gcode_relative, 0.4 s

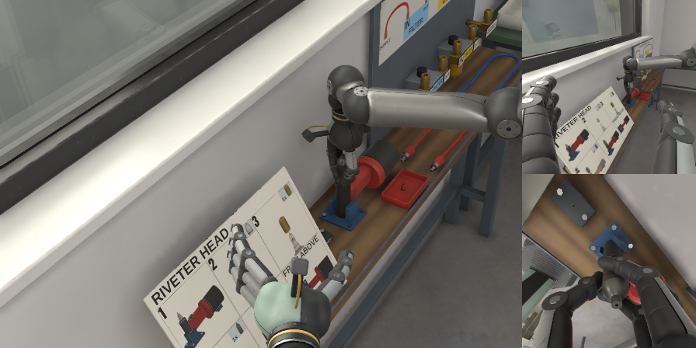R 593 -253 145, 0 0 -100, 63 -78 0, 21, tips 0 -13 142, 23 -4 143, 0 26 148, -23 -10 138. L 465 335 484, 41 -91 -7, -90 -39 -21, 126, tips 0 76 145, 23 -74 147, 0 -74 147, -23 -74 147. Base. Camera 191 906 1127, 37 -69 -62, -91 -42 -8

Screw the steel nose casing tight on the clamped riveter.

T1 G91 G1 X0.0 Y0.0 Z0.0 A0.0 B0.0 C0.0 S23.5
T1 M100 (thumb) 0.0 -29.0 17.0
T1 M100 (index) 0.0 -0.6 -0.6
T1 M100 (middle) 0.0 35.9 15.1
M100 (base) 0.2 -0.1 0.0
